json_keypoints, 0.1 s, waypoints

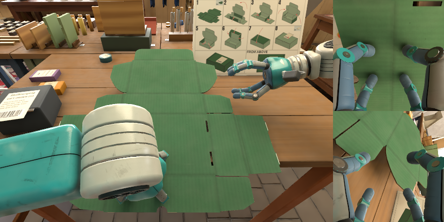R 550 -190 91, 17 90 -39, 94 -2 35, 72, tips 0 -42 123, 42 0 123, 0 43 123, -43 0 123. L 319 43 4, 34 1 -94, 67 70 24, 55, tips 0 35 123, 34 0 123, 0 -34 123, -34 0 123. Base. Head 0 42. Camera 160 0 334, 74 0 -67, 0 -100 0
{"right": {"points": [530.3, -298.3, 138.2, 507.0, -188.9, 74.9, 593.4, -190.8, 106.9], "thumb": [0.0, -42.3, 122.9], "index": [42.2, 0.0, 123.0], "middle": [0.0, 43.2, 123.5], "ring": [-42.6, 0.0, 123.2]}, "left": {"points": [278.9, 42.2, 117.0, 344.5, 69.4, 13.2, 294.2, 16.3, -5.1], "thumb": [0.0, 34.6, 122.8], "index": [34.2, 0.0, 123.2], "middle": [0.0, -34.2, 123.1], "ring": [-34.2, 0.0, 123.3]}, "base": [0.0, 0.0, 0.000], "head": [0.000, 0.731]}

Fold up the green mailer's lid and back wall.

{"right": {"points": [527.3, -297.0, 125.8, 510.8, -180.5, 73.9, 599.1, -193.7, 99.1], "thumb": [0.0, -42.4, 122.9], "index": [42.6, 0.0, 123.0], "middle": [0.0, 43.5, 123.4], "ring": [-43.1, 0.0, 123.2]}, "left": {"points": [278.9, 42.3, 116.9, 345.2, 70.2, 13.5, 294.2, 16.3, -5.4], "thumb": [0.0, 34.8, 122.9], "index": [34.5, 0.0, 123.4], "middle": [0.0, -35.7, 123.6], "ring": [-34.5, 0.0, 123.4]}, "base": [0.1, -0.1, 0.001]}
